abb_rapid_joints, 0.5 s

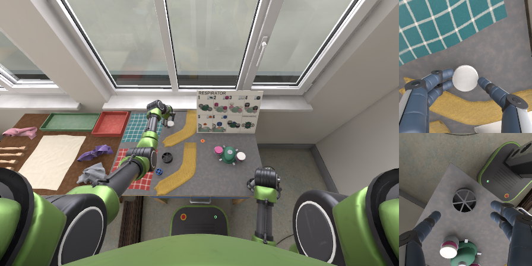R joints 12 -33 134 -25 -69 -140, 296 -310 852, 0 0 -100, -64 77 0, 92, tips 0 -55 145, 12 54 146, -12 54 147. L joints 3 34 52 26 -54 137, 721 214 806, 0 0 -100, 86 -50 0, 44, tips 0 31 145, 12 -30 146, -12 -30 147. Torso joints 641. Base. Head 0 57. Camera 103 0 1633, 54 0 -84, 0 -100 0
T_ROB_R: MoveAbsJ [11.9,-32.9,133.9,-24.9,-69.3,-139.6], vmax, fine, tool0;
T_ROB_R: g_MoveTo 91.6;
T_ROB_R: Set_thumb [0.0,-54.9,145.4];
T_ROB_R: Set_index [11.5,53.6,146.4];
T_ROB_R: Set_middle [-11.5,53.9,146.8];
T_ROB_L: MoveAbsJ [2.9,33.7,52.2,26.1,-53.6,137.2], vmax, fine, tool0;
T_ROB_L: g_MoveTo 43.8;
T_ROB_L: Set_thumb [0.0,30.9,144.8];
T_ROB_L: Set_index [11.5,-29.7,146.4];
T_ROB_L: Set_middle [-11.5,-30.2,146.8];
Set_torso [641.0];
Set_base [0.0,0.0,0.0];
Set_head [0.1,57.2];

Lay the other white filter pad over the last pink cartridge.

T_ROB_R: g_MoveTo 91.8;
T_ROB_R: Set_thumb [0.0,-55.2,145.4];
T_ROB_R: Set_index [11.5,54.0,146.4];
T_ROB_R: Set_middle [-11.5,54.3,146.8];
T_ROB_L: MoveAbsJ [0.2,24.4,74.6,22.7,-66.0,143.3], vmax, fine, tool0;
T_ROB_L: g_MoveTo 29.0;
T_ROB_L: Set_thumb [0.0,28.4,144.8];
T_ROB_L: Set_index [11.5,-26.8,145.9];
T_ROB_L: Set_middle [-11.5,-27.4,146.4];
Set_base [0.2,0.0,0.0];
